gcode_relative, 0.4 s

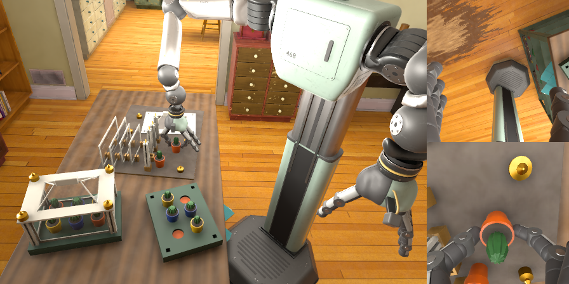R 341 -375 47, 0 0 -100, -64 76 0, 35, tips 0 -28 145, 23 93 137, 0 25 146, -23 92 138. L 448 382 378, -1 0 -100, 40 -92 0, 126, tips 0 76 145, 23 -74 147, 0 -74 147, -23 -74 147. Base. Camera 931 440 847, -56 -56 -61, -74 67 6

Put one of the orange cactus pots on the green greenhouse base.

T1 G91 G1 X3.6 Y6.1 Z18.6 A0.0 B0.0 C0.0 S20.4
T1 M100 (index) 0.0 -7.0 3.4
T1 M100 (ring) 0.0 -8.1 4.5
